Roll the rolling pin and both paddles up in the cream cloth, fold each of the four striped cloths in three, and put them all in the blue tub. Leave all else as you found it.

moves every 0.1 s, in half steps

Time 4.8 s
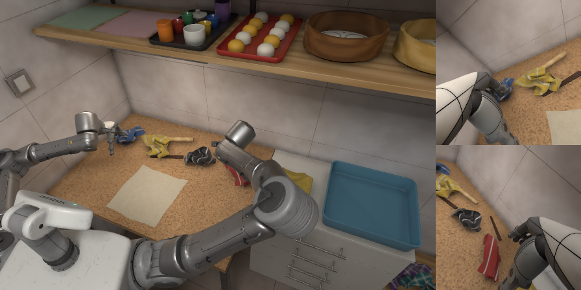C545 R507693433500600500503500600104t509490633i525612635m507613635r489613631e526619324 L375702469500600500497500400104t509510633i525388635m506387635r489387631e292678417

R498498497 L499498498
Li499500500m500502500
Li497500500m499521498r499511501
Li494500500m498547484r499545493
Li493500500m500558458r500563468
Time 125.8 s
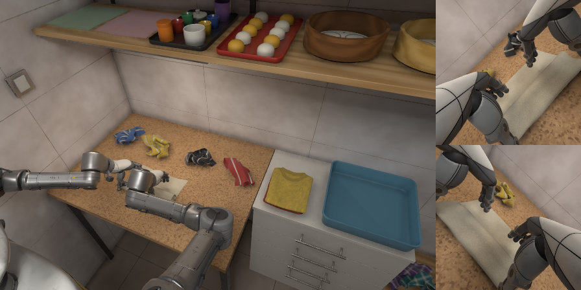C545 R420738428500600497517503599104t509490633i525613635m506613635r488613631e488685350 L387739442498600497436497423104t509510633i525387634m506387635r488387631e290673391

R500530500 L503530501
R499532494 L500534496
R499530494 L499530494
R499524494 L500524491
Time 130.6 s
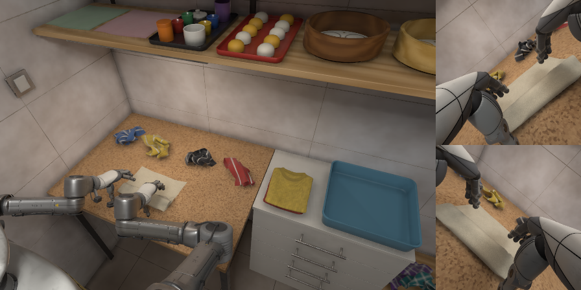C545 R416738415505598518527481594104t509490633i525612635m506613635r488613631e487695344 L380738431511598517446520418104t509510633i525388635m506387635r488387631e277682374

hold
hold
hold
hold
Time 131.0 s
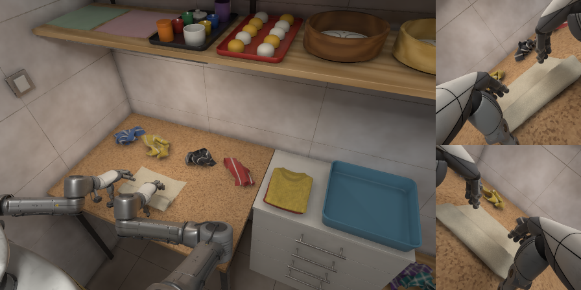C545 R416738415505598518527481594104t509490633i525612635m506613635r488613631e487695344 L380738431511598517446520418104t509510633i525388635m506387635r488387631e277682374

Lt501490503i500492497m500496500
Lt508451504i502477489m500482497r499492498
Lt515415491i503469482m499467490r497476490
Lt519403468i503468475m498458479r495471486
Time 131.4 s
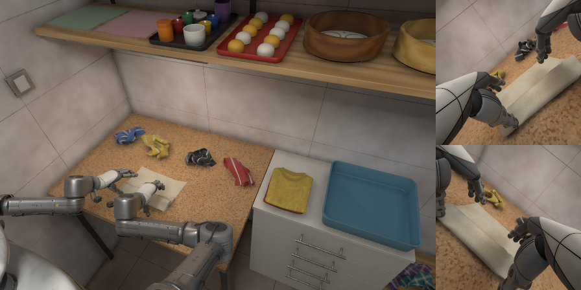C545 R416738415505598518527481594104t509490633i525612635m506613635r488613631e487695344 L380738431511598517446520418082t516465638i527366624m506368632r487376628e277682374

Lm498471483r494473483
Lm499486489r496481484
Li501494493m500493494r498488489
Lt501494494i501495494m500494494r499493493
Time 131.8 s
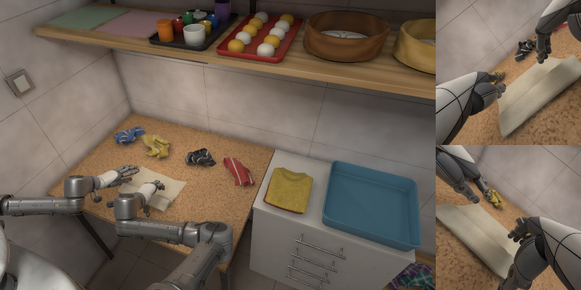C545 R416738415505598518527481594104t509490633i525612635m506613635r488613631e487695344 L380738431511598517446520418040t530399605i529349609m505337613r481345607e277682374

Ri500501500 Li500496495m500496496
Rt502513503i501508497m500504500
Rt507545505i502519491m500514498r499508498 Li500497496
Rt514581493i503534478m499532492r497524490
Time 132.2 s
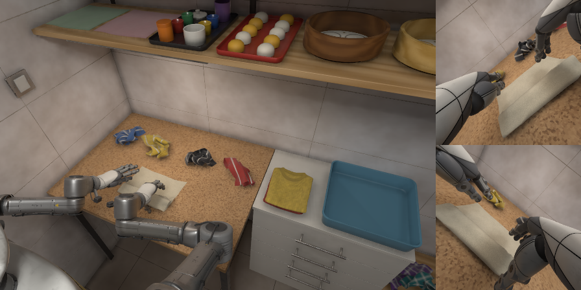C545 R416738415505598518527481594091t513517638i526625630m506623634r488618630e487695344 L380738431511598517446520418038t530395601i528348609m505335610r481344605e277682374

Rt518593471i503533475m499540483r495529485
Rt515571464i502521482m499531482r494525484
Rt509538473m499515489r495521483
Ri501505494m499510491
